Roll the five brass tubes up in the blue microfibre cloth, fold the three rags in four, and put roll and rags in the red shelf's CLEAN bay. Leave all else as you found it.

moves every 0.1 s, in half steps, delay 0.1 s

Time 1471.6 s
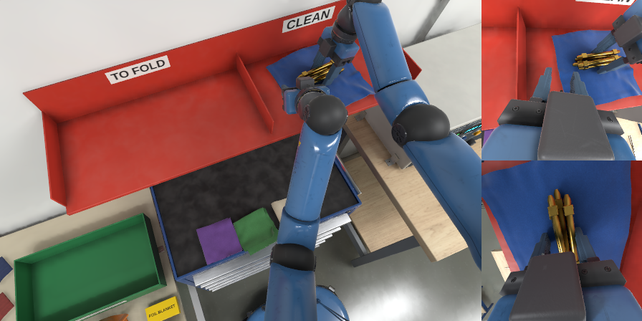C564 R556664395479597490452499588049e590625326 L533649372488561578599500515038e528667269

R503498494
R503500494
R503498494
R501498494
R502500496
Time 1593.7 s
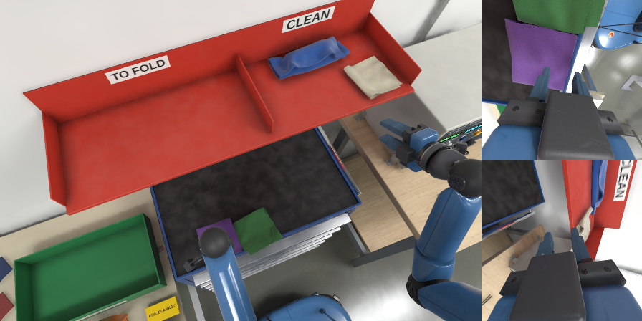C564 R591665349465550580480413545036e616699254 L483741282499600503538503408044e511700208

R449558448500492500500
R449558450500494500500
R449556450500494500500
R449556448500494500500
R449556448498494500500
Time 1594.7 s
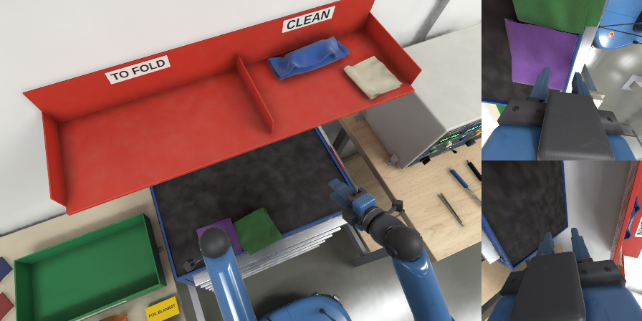C564 R563697321456550575474413543036e627702215 L483741282499600503538503408044e511700208

R449554450500494500500
R452548454
R454544460
R454544462
R454542460
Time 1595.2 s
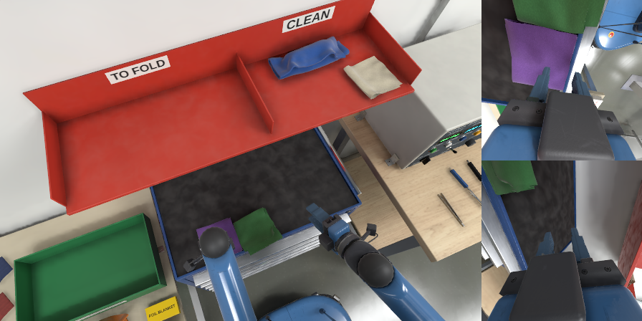C564 R549711308454550574473413542036e635701214 L483741282499600503538504408044e511700208

R454540460
R454542462
R454542462
R454542460
R454542460
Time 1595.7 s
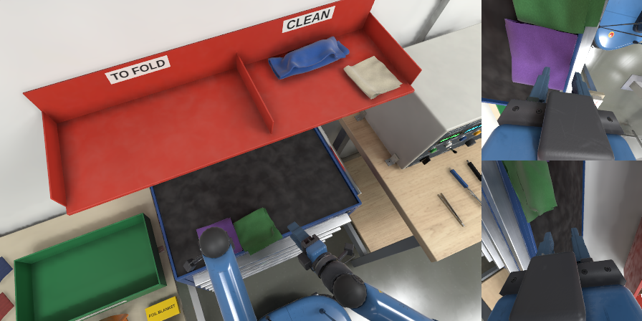C564 R537723297454549574473413542036e636701220 L483741282499600503538503408044e511700208

R454540462
R454540462
R454540462
R463534467
R474524476
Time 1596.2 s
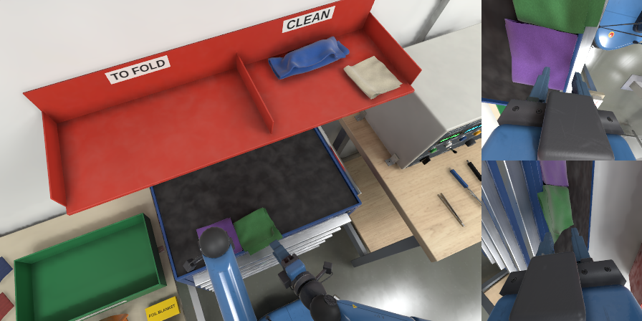C564 R524734286453549573473413542036e629703226 L483741282499600503538503408044e511700208

R487512487
hold
hold
hold
hold
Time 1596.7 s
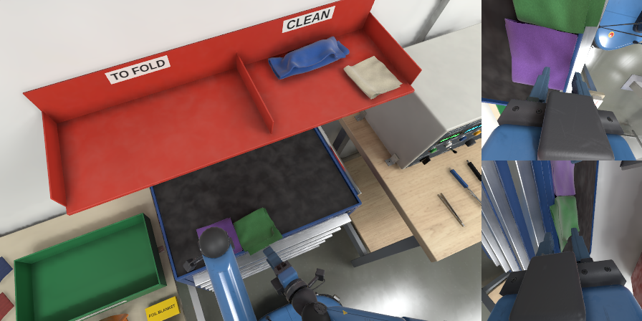C564 R520738283453550573473413542036e626703227 L483741282499600503538503408044e511700208

R495498512498500498500
R488494525
R481490534496500498500
R478488542494502497500
R478486546494502497500
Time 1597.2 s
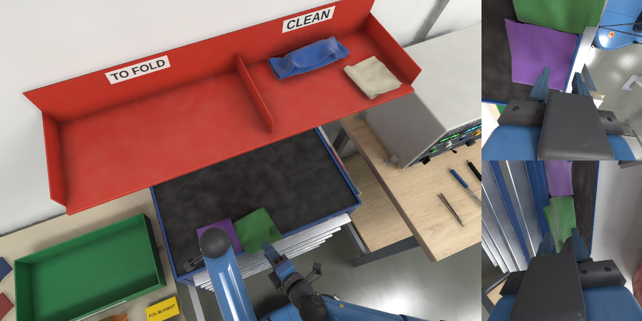C564 R518737287454552572472414543036e623703227 L483741282499600503538504408044e511700208

R478486546494502497500
R478492544494502497500
R478496542494502497500
R477500540494502497500
R477506538496502496500
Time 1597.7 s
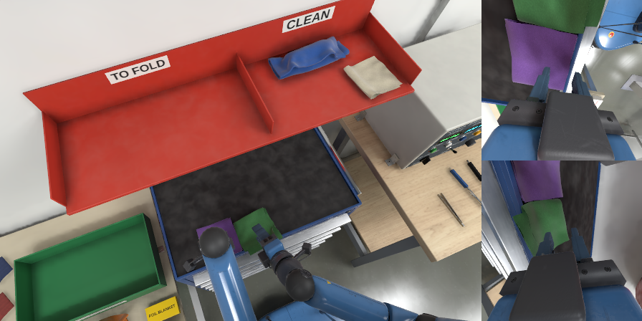C564 R511734300457558570470418549036e611703231 L483741282499600503538504408044e511700208

R481510536496502496500
R485510529496502496500
R490512521
R493516513
R497514506
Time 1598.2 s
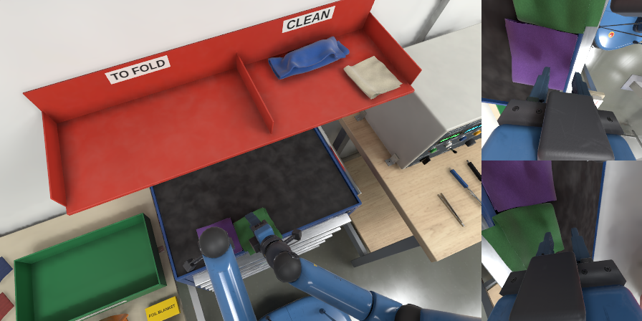C564 R506737309460562568469421553036e602701236 L483741282499600503538503408044e511700208

R498510504
hold
hold
hold
hold
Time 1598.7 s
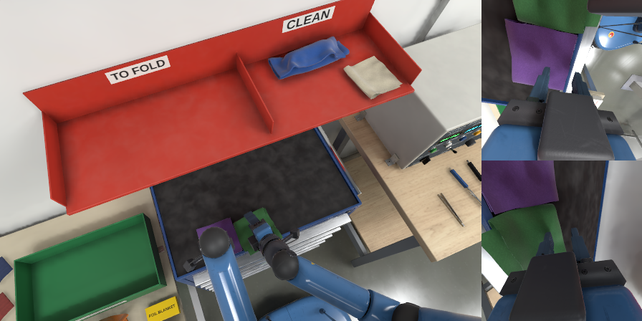C564 R506739310460561568469421553036e601701236 L483741282499600503538503408044e511700208

hold
R500502500
R500506500
R500506500
R500506500
R500506500
R502506500
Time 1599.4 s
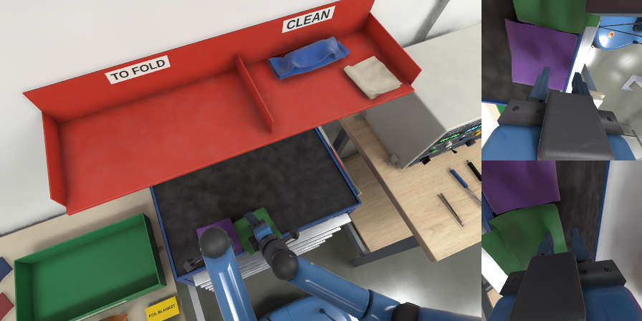C564 R506741310460561568469421553036e601701236 L483741282499600503538503408044e511700208

R502506500
R500506500
R500506500
R500506500
hold
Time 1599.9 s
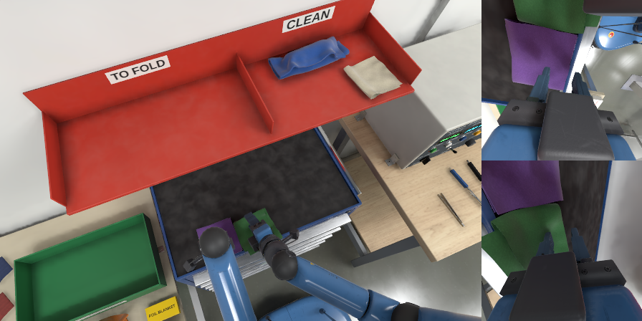C564 R506743311460561568469421553036e601701236 L483741282499600503538503408044e511700208

hold
hold
R502504498
R504506496
R505506493
R507504491
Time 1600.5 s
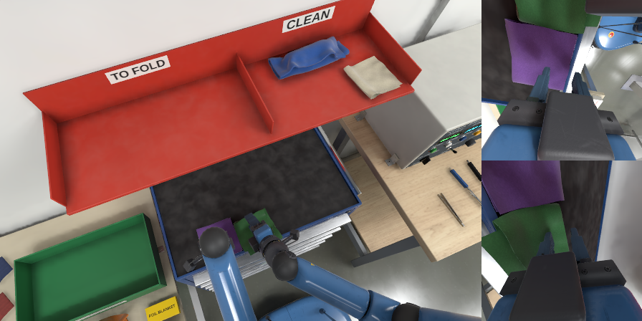C564 R506743310460561568469421553035e602701236 L483741282499600503538503408044e511700208

R507504491
R509506491
R509506489
R509506489
R509506489
